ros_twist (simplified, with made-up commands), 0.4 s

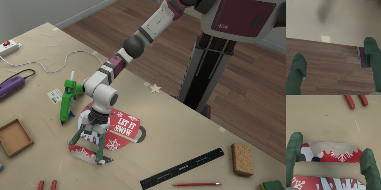R 633 -431 47, 67 -18 -72, -26 -97 0, 100. L 532 383 102, 0 0 -100, 0 -100 0, 100. Camera 850 -210 710, -61 -11 -79, -25 97 6

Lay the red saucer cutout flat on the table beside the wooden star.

right_twist: {linear: {x: 0.002, y: -0.014, z: -0.062}, angular: {x: -0.01, y: -0.02, z: 0.02}}
right_gripper: {position: 0.100}
left_twist: {linear: {x: 0.000, y: 0.000, z: 0.000}, angular: {x: 0.00, y: 0.00, z: 0.00}}
left_gripper: {position: 0.100}
